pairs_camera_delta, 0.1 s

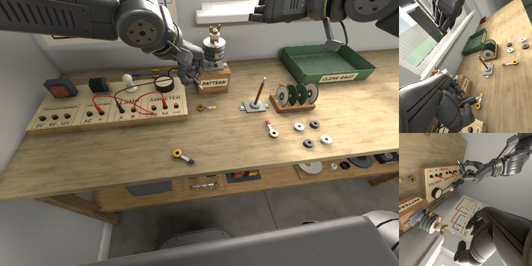R 155 -282 399, -12 -49 86, -99 11 -7, 14, tips 14 21 91, 14 58 91, 5 37 62, -8 34 56, -18 33 50. L -16 -132 419, 3 57 82, -59 67 -44, 2, tips 15 -28 90, 15 -48 92, 5 -37 53, -8 -36 47, -18 -35 43. Base. Camera 483, 0 -59 -81

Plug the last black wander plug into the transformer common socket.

R: position x=+0 y=+0 z=+0 grip=+1 thumb thumb_x=+1 thumb_y=-1 thumb_z=-1 index index_x=+0 index_y=+0 index_z=+0 middle middle_x=+0 middle_y=+0 middle_z=+0 ring ring_x=+0 ring_y=+0 ring_z=+0 little little_x=+0 little_y=+1 little_z=+0 | L: position x=-13 y=-46 z=-54 rotation rx=+5.9 ry=-4.4 rz=+5.1 grip=-2 thumb thumb_x=+2 thumb_y=-19 thumb_z=-12 index index_x=+5 index_y=+19 index_z=-15 middle middle_x=+0 middle_y=+0 middle_z=+0 ring ring_x=+0 ring_y=+1 ring_z=+0 little little_x=+1 little_y=+1 little_z=+1 | base forward=+0 left=+0 turn_left=+0.0
